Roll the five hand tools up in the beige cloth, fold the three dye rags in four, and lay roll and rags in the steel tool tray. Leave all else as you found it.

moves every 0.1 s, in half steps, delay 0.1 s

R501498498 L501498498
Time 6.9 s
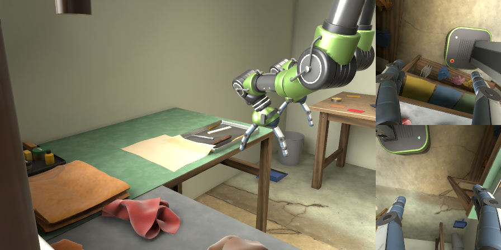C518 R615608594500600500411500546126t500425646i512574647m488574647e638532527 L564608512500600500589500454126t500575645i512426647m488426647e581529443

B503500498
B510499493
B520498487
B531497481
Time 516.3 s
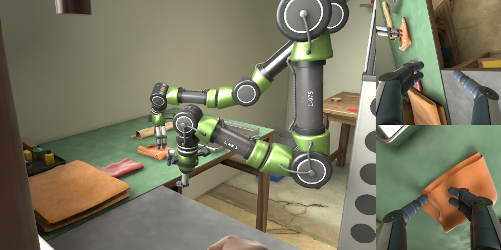C518 R467630586503599490530490405039t500471645i512527647m488527647e556566558 L488620492472571565529570435057t500538645i512464647m488463646e579592445

hold
Rt500499501
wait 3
R503498499
R502496501501500498500t500499500
R500494507
R498494513
R495496518
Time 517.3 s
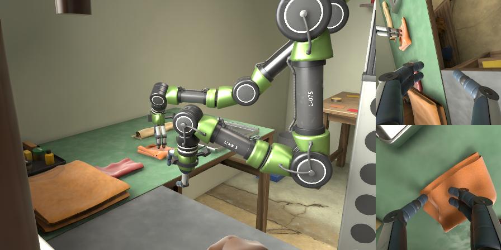C518 R467629586503599491530490405040t500470646i512527647m488527647e555566558 L488620492472571565529570435057t500538645i512464647m488463646e579592445

R494498520t500500499
R494498520
R495498521t500501500
R495498521
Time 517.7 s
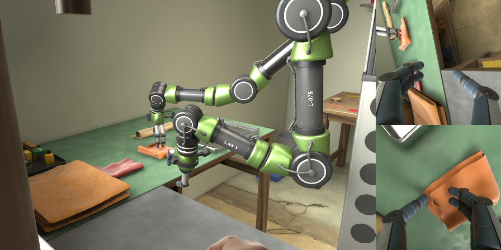C518 R465629589503599491530490405040t500470645i512527647m488527647e554564559 L488620492472571564529570435057t500538645i512464647m488463646e579592445

R496498519
R497498515
R498498511
hold
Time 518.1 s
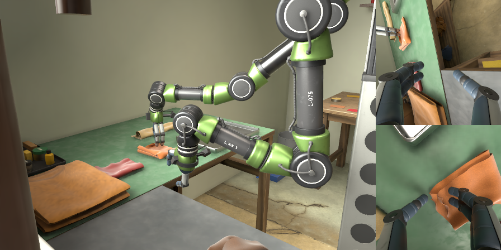C518 R464629592503599490530490405039t500471646i512527647m488527647e552562561 L488620492472571564529570435057t500538645i512464647m488463646e579592445

hold
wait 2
R501498503
R498498506502498501500
R496498512506496502500
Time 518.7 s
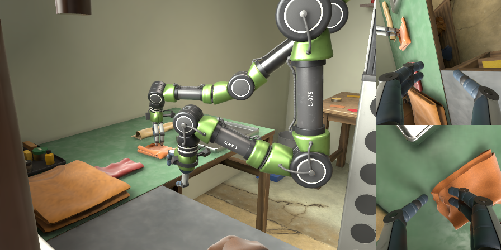C518 R464629593503599491530490405039t500471646i512527647m488527647e551561562 L488620492472571565529570435057t500538645i512464647m488463646e579592445

R495498518509496504500
R493496524511496505500
R491496528514496505500
R490496529514494505500
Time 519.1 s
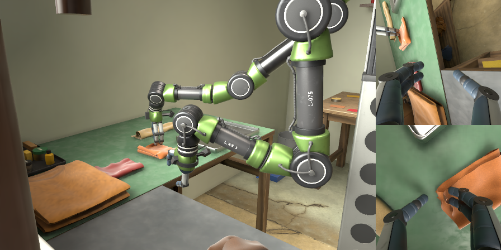C518 R463629596502600495532494406039t500471646i512527647m488527647e551561562 L488620492472571565529570435057t500538645i512464647m488463646e579592445

R488496528514492505500
R488496528513492506500
R488496528511492505500
R488496528511492505500
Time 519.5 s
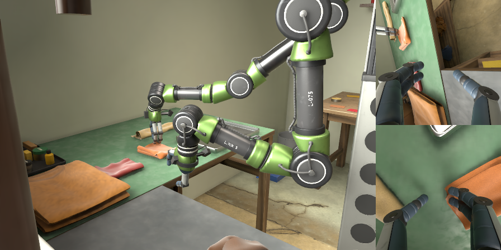C518 R461629600500600502536502407039t500471646i512527647m488528647e551560562 L488620492472571564529570435057t500538645i512464647m488463646e579592445

R488494528511492505500
R490488522
R493480517505496503500
R494474513
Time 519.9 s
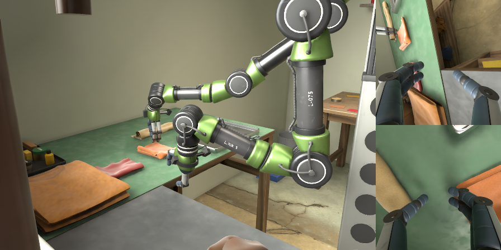C518 R458628605497600508540509409039t500471646i512527647m488528647e550559563 L488620492472571564529570435057t500538645i512464647m488463646e579592445

R496474509
R498478506
R499482504
hold
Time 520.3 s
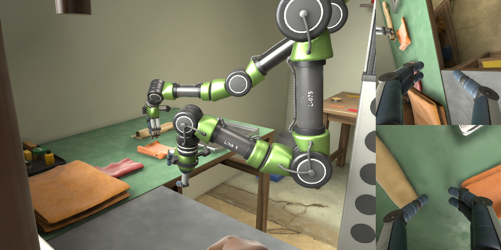C518 R457624607496600509541510409039t500471646i512527647m488528647e550558564 L488620492472571565529570435057t500538645i512464647m488463646e579592445

hold
hold
hold
R502496494503498502500t500506500i500495500m500495500
R505494486505492503500
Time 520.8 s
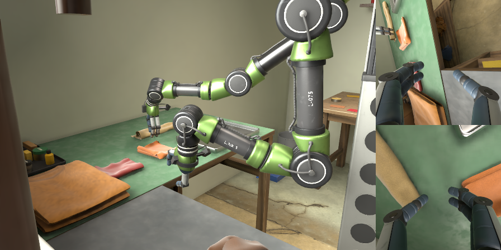C518 R457623607496600509541510409039t500471646i512527647m488528647e549558564 L488620492472571564529570435057t500538645i512464647m488463646e579592445

R508490474509484508500t500506500i500495500m500495500
R512484462511476512500t500503499
R515482454516470516500t500507498i500494499m500494499
R516480448518466517500t500501500i500499500m500499500
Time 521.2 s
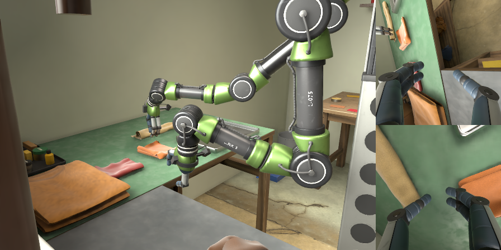C518 R457622604491599512547515413027t500478646i512522647m488522647e555565561 L488620492472571564529570435057t500538645i512464647m488463646e579592445

R516484445519464518500t500499501
R514488444519462518500t500497501
R514496444518462517500
R514500441516464519500
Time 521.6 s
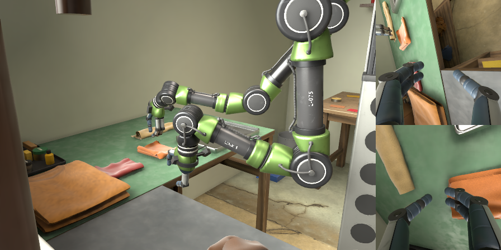C518 R459619596479596520561529426025t500479646i512521647m488521647e567576555 L488620492472571565529570435057t500538645i512464647m488463646e579592445

R514504441516464519500
R515506440518464520500
R514506441518462520500
R512508443516464519500
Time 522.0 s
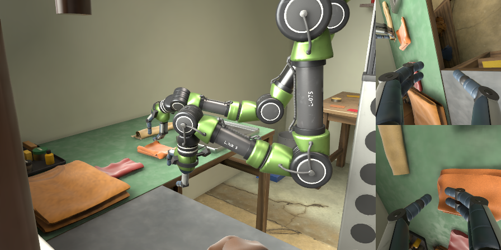C518 R461619586465591523571542443026t500478646i512521647m488521647e578583551 L488620492472571565529570435057t500538645i512464647m488463646e579592445

R511518452514470515500
R511530464511478512500
R509536477507486507500
R505532486
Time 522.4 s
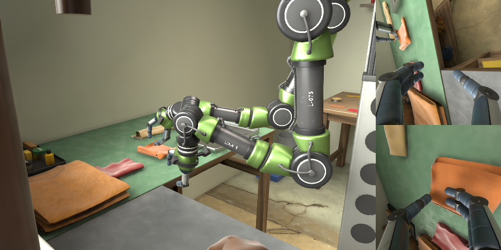C518 R462622578453585524575553461026t500478646i512521647m488521647e588587549 L488620492472571565529570435057t500538645i512464647m488463646e579592445

R503520495
hold
hold
hold
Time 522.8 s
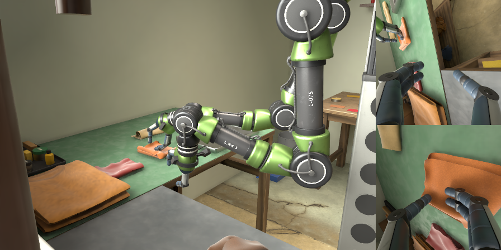C518 R462626576451584523576555464026t500478646i512521647m488521647e589588548 L488620492472571564529570435057t500538645i512464647m488463646e579592445

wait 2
R500500500
R500502500
hold
R500502500
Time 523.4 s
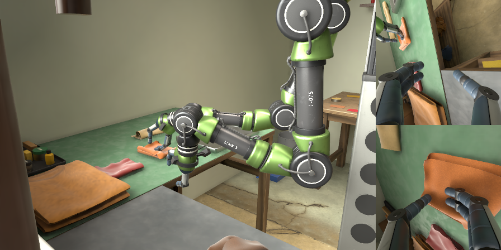C518 R462627576451584523576555464026t500478646i512521647m488521647e589588548 L488620492472571564529570435057t500538645i512464647m488463646e579592445

hold
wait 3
R502500501
hold
R500500500
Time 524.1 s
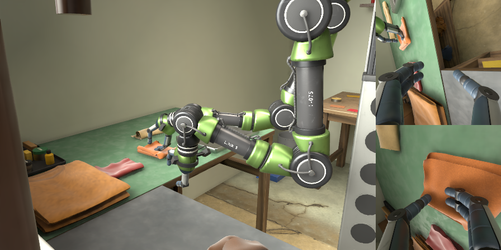C518 R462627576451584523576555464026t500478646i512521647m488521647e589588548 L488620492472571565529570435057t500538645i512464647m488463646e579592445

R500500500
R500500500
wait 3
R498500503
R492500504
R482500509
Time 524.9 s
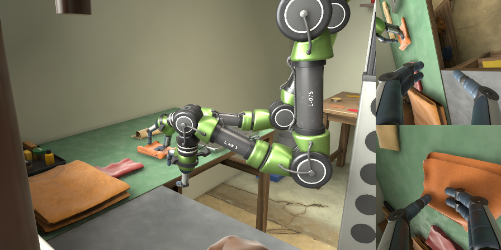C518 R462628576451584523576555464026t500478646i512521647m488521647e589587548 L488620492472571565529570435057t500538645i512464647m488463646e579592445

R475502512
R467502516
R464502517
R463500518
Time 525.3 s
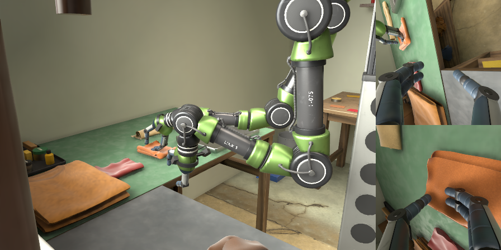C518 R458628578451584523576555464026t500478646i512521647m488521647e584586549 L488620492472571564529570435057t500538645i512464647m488463646e579592445

R463500518
R463500518
R463502518
R463500518
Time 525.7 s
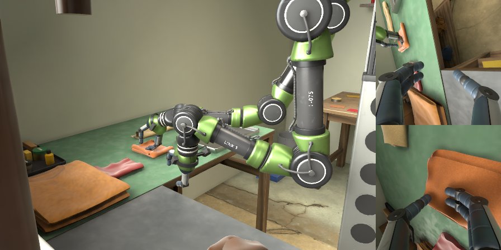C518 R451628581451584523576554464026t500478646i512521647m488521647e578583551 L488620492472571564529570435057t500538645i512464647m488463646e579592445

R467496516
R471490514
R472486512
R471486514
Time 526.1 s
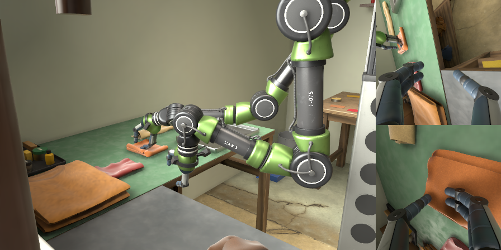C518 R445628584451584523576554464026t500478646i512521647m488521646e571579552 L488620492472571564529570435057t500538645i512464647m488463646e579592445

R468488515
R467494516
R464498517
R463500518
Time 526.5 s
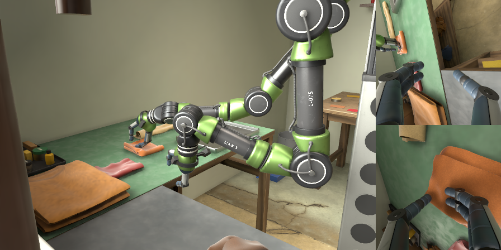C518 R440627586451584523576555464026t500478646i512521647m488521647e565575554 L488620492472571564529570435057t500538645i512464647m488463646e579592445

R463500518
R464500517
R468498515
R475498512
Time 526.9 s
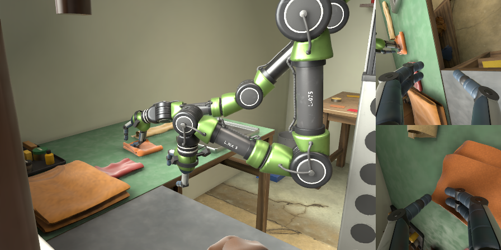C518 R433627589451584524576555464026t500478646i512521647m488521647e557568556 L488620492472571564529570435057t500538645i512464647m488463646e579592445

R482498509
hold
R498498503
hold
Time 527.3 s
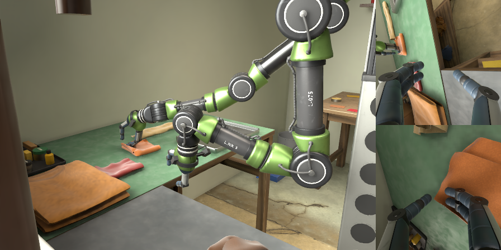C518 R429627591451584523576555464026t500478646i512521647m488521647e551561558 L488620492472571564529570435057t500538645i512464647m488463646e579592445

hold
hold
R506490499
R511484498
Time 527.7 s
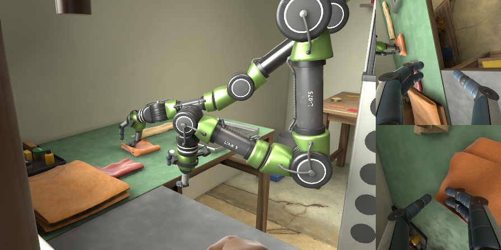C518 R429627591451584523576555464026t500478646i512521647m488521647e550561558 L488620492472571565529570435057t500538645i512464647m488463646e579592445

R523480491
R535478488
R550482481
R556488478
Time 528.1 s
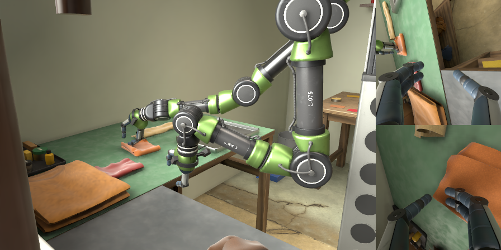C518 R432625590451584523576555464026t500478646i512521647m488521647e555566557 L488620492472571565529570435057t500538645i512464647m488463646e579592445

R557498476
R554506479
R540512484
R527514489
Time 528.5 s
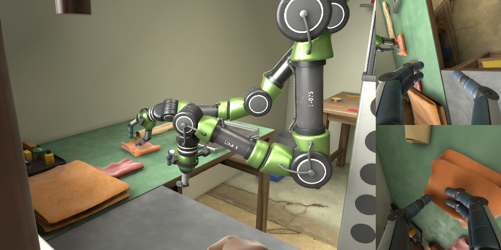C518 R441625586451584523576555464026t500478646i512521647m488521647e566575554 L488620492472571565529570435057t500538645i512464647m488463646e579592445

R513510495
hold
hold
R503500499
hold
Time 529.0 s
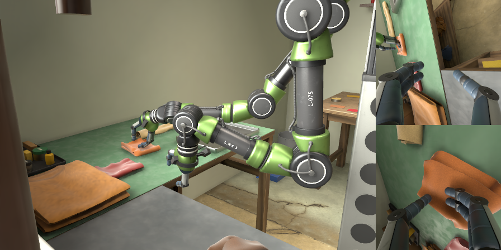C518 R443626585451584523576555464026t500478646i512521647m488521647e569578553 L488620492472571565529570435057t500538645i512464647m488463646e579592445

hold
R502500501
R502502501
R502504501
R502504501
R503504499
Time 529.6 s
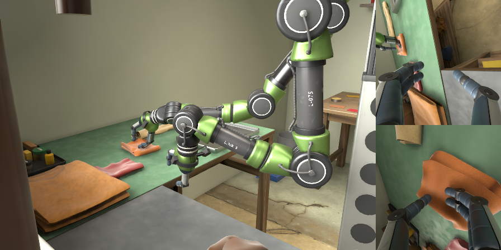C518 R443627585451584523576555464026t500478646i512521647m488521647e569578553 L488620492472571565529570435057t500538645i512464647m488463646e579592445

R503506499
R503506499
R503506499
R502504501
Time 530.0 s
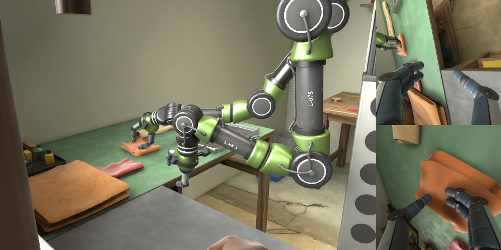C518 R444628585451584523576555464026t500478646i512521647m488521647e569578553 L488620492472571565529570435057t500538645i512464647m488463646e579592445

hold
hold
R502498501
hold
hold
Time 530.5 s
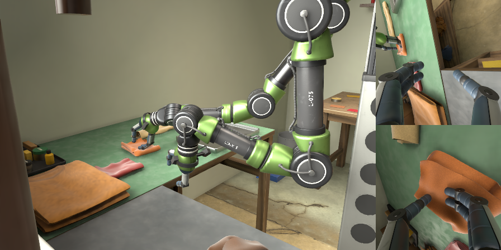C518 R444629585451584523576555464025t500478646i512520646m488520646e569577553 L488620492472571565529570435057t500538645i512464647m488463646e579592445

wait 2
Ri500502501
hold
R499500502
R496500502500498500500
R488500504m500502501
R482500505500496500500i500502500
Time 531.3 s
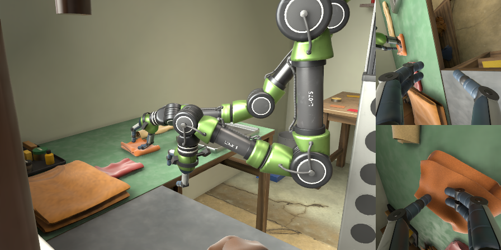C518 R443629586451584523576554464025t500478646i512521647m488521646e568577553 L488620492472571565529570435057t500538645i512464647m488463646e579592445

R475500507500496500500
R474500509500494500500
R472500510500494500500
R472500510500494500500
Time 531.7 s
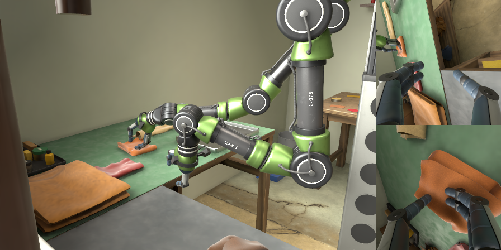C518 R439629587450584522577554466026t500478646i512521646m488521647e564574554 L488620492472571565529570435057t500538645i512464647m488463646e579592445

R470500508500494500500
R470500508500494500500
R473500508499494502500
R475500507i500502501
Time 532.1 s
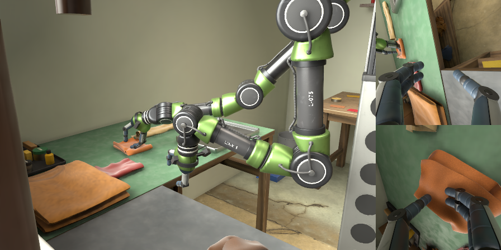C518 R434629588450584520578554469026t500478646i512521646m488521647e558569556 L488620492472571565529570435057t500538645i512464647m488463646e579592445

R481500506500496500500
R488500504
R495500504500498500500
hold
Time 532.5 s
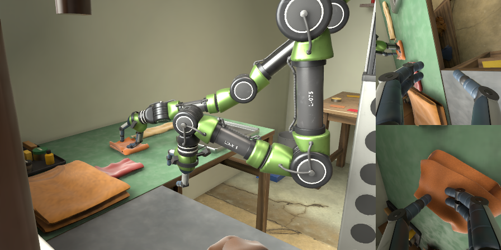C518 R430629589450584519579554470026t500478646i512521646m488521647e553563558 L488620492472571565529570435057t500538645i512464647m488463646e579592445

Ri500502501
hold
hold
R507492500
R508482498
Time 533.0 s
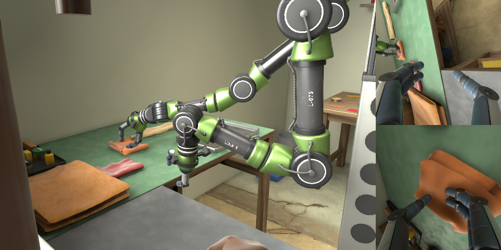C518 R430629589449584519579554471026t500478646i512521647m488521647e552563558 L488620492472571565529570435057t500538645i512464647m488463646e579592445

R518466495m500502500
R527450489i500501500m500501500
R544444482i500499500m500499500
R556446478
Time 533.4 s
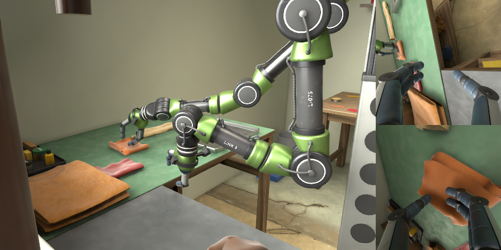C518 R432623588449584519579554470027t500478646i512522647m488522647e557567557 L488620492472571565529570435057t500538645i512464647m488463646e579592445

R563452475
R561456479
R549466482
R536474486
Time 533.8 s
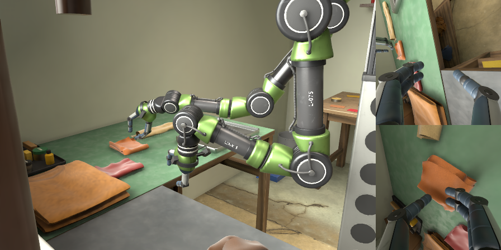C518 R442616585449584519579554471026t500478646i512521647m488521647e568577554 L488620492472571565529570435057t500538645i512464647m488463646e579592445

hold
R511492495
hold
hold
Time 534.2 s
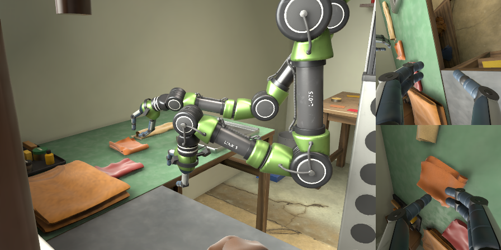C518 R445613583449584519579554471026t500478646i512521647m488521647e572580553 L488620492472571565529570435057t500538645i512464647m488463646e579592445

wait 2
R502492501 L503494499
R502482501e499484502 L503484499e497484501
R502470501e499470502 L503470499e497470501
R503456499e499454502 L502456501e497456501
R503446499e500448500 L502446501e497450501
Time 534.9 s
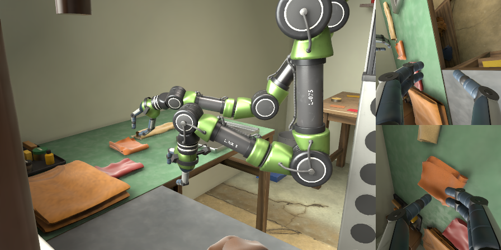C518 R445611583449584519579554471026t500478646i512521647m488521647e573578553 L488618492472571564529570435057t500538645i512464647m488463646e579590445

R503434499e497446501 L503434499e494446501
R503436499e497444501 L501436498e494446501
R500436500e497444501 L501438498e494446501
R502444501e497444501 L502446501e497446501
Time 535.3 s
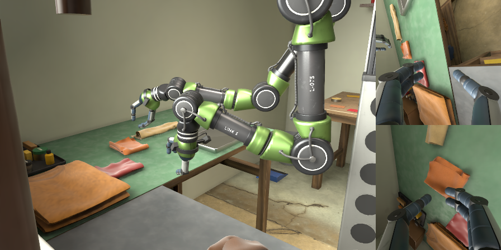C518 R445601583449584519579554471026t500478646i512521647m488521647e573569553 L488608492472571564529571435057t500538645i512464647m488463646e579582445

R502444501e499444502 L502446501e497446501
R503446499e500444500 L502444501e497446501
R503444499e500444500 L503442499e497446501
R503444499e500444500 L503444499e497446501
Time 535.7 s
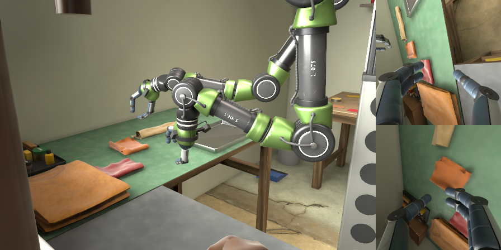C518 R445592583449584519579554471026t500478646i512521647m488521647e573560553 L488599492472571564529570435057t500538645i512464647m488463646e579573445

R503444499e499444502 L503444499e497446501
R503442499e499444502 L503444499e497446501
R503446499e499444502 L503446499e500446500
R503446499e497444501 L503446499e500446500
